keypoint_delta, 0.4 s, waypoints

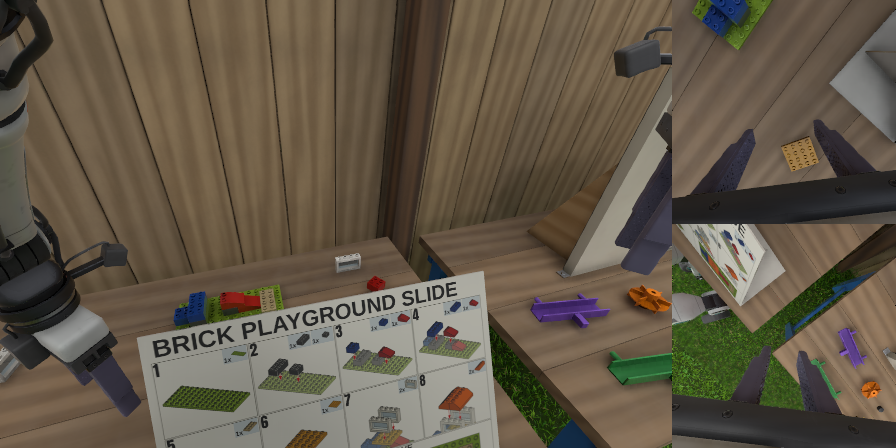R 346 228 287, 0 100 0, 50 0 86, 38. L -331 452 248, 0 100 1, 89 0 -45, 86. Base. Camera 551, 0 56 83, 100 0 0

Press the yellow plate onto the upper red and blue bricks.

R500500500 L483544427508500518493500481
